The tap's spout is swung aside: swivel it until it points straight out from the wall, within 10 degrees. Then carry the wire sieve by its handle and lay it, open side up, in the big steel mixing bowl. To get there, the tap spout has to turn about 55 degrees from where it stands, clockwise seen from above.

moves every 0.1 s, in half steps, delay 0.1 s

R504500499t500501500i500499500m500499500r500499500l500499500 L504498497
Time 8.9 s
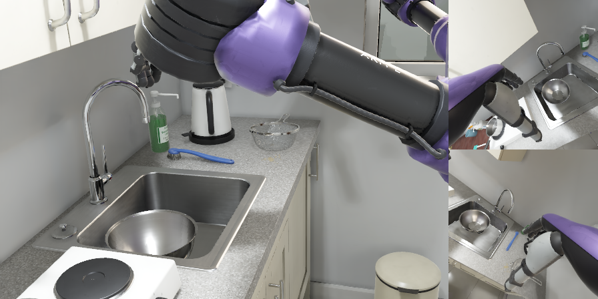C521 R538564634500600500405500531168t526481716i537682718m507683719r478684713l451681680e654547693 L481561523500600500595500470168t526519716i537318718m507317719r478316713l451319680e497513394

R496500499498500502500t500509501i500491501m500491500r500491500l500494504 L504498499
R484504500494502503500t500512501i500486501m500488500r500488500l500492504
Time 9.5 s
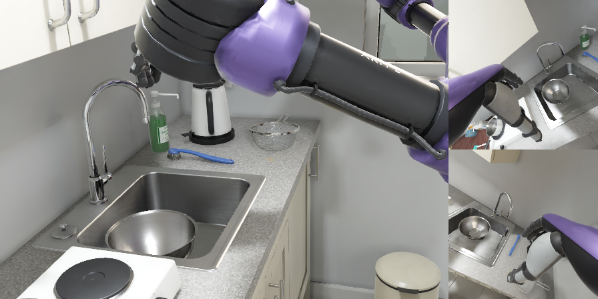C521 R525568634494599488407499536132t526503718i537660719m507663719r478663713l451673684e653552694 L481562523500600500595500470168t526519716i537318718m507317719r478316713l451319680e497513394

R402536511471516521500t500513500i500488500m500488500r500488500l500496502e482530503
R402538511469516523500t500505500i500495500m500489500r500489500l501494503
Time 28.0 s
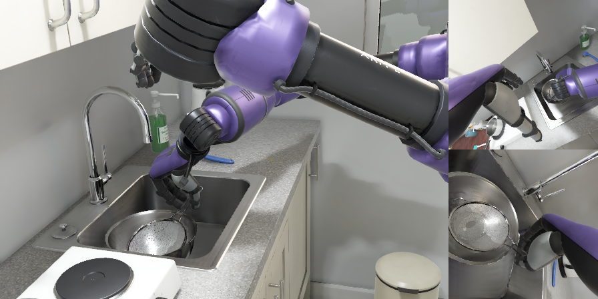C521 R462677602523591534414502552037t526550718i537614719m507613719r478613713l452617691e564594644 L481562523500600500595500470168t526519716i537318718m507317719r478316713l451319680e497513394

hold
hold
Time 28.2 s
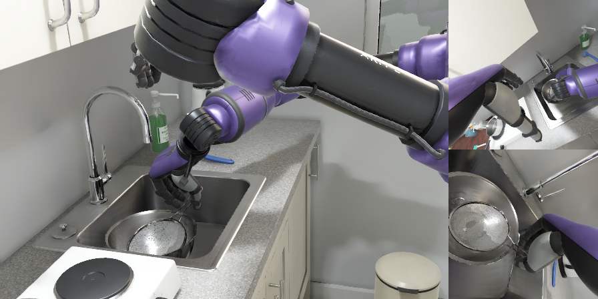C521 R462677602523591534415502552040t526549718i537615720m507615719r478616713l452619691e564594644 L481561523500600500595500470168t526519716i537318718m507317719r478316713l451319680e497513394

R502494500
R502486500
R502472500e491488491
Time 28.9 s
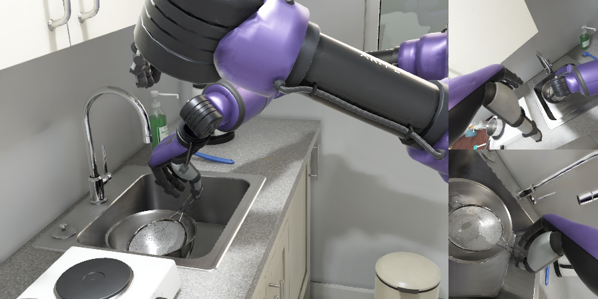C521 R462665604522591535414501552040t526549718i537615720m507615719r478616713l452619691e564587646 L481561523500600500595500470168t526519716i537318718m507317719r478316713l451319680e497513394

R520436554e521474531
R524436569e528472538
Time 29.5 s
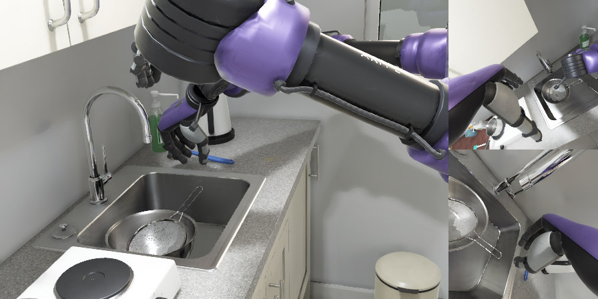C521 R469646625522591534414502551040t526549718i537615720m507616719r478616713l452619691e578578662 L481561523500600500595500470168t526519716i537318718m507317719r478316713l451319680e497513394

R514472536
R509484519
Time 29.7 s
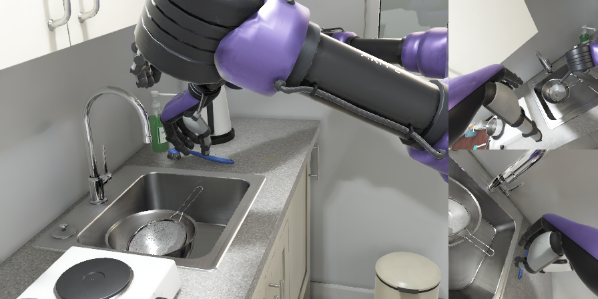C521 R471643629522592534414502551040t526549718i537615720m507616719r478616713l452619691e580577665 L481561523500600500595500470168t526519716i537318718m507317719r478316713l451319680e497513394

Re486496488
R502498500
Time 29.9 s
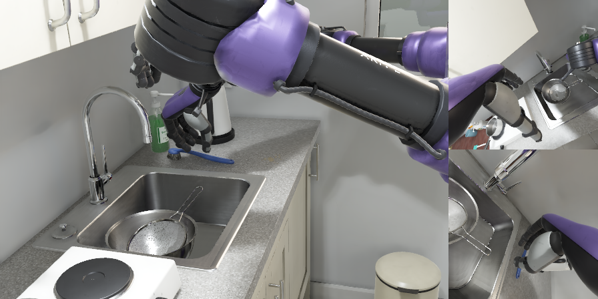C521 R471642630523591534414502552040t526549718i537615720m507616719r478616713l452619691e581576665 L481562523500600500595500470168t526519716i537318718m507317719r478316713l451319680e497513394

hold
R502496498
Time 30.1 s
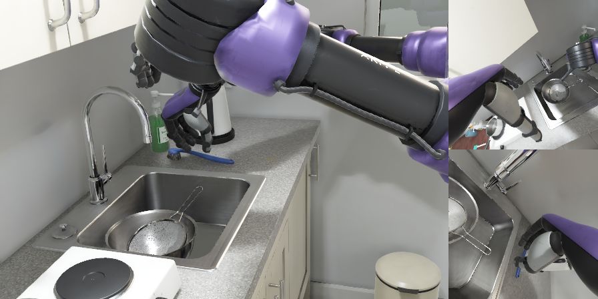C521 R471642630523591534415502552040t526549718i537615720m507616719r478616713l452619691e580575665 L481562523500600500595500470168t526519716i537318718m507317719r478316713l451319680e497513394

hold
hold
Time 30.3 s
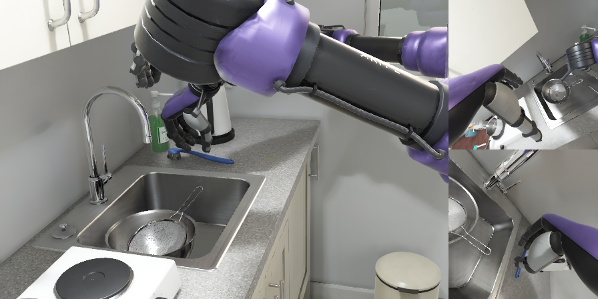C521 R471642630523591534415502552040t526549718i537615720m507616719r478616713l452619691e580575665 L481561523500600500595500470168t526519716i537318718m507317719r478316713l451319680e497513394

hold
hold
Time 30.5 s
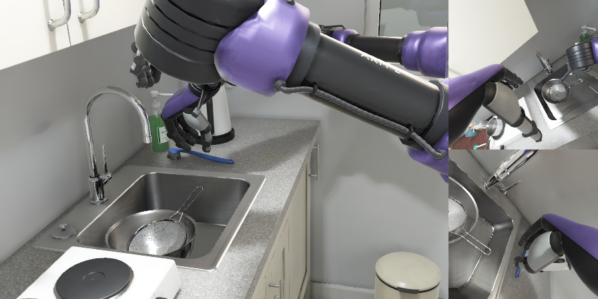C521 R471642630523591534415502552040t526549718i537615720m507616719r478616713l452619691e580575665 L481561523500600500595500470168t526519716i537318718m507317719r478316713l451319680e497513394

hold
hold
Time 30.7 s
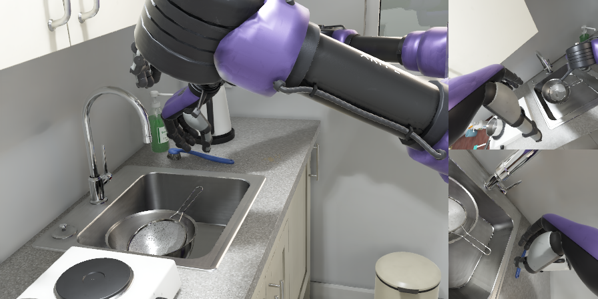C521 R471642630523591534415502552040t526549718i537615720m507616719r478616713l452619691e580575665 L481561523500600500595500470168t526519716i537318718m507317719r478316713l451319680e497513394

hold
hold
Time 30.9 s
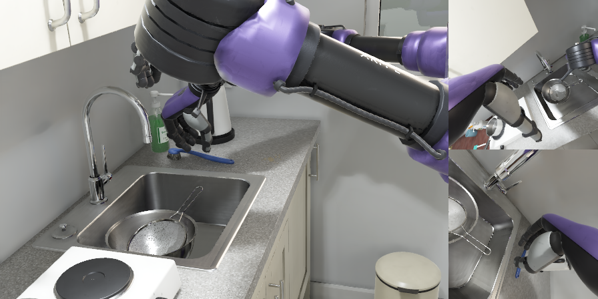C521 R471642630523591534415502552040t526549718i537615720m507616719r478616713l452619691e580575665 L481561523500600500595500470168t526519716i537318718m507317719r478316713l451319680e497513394

done
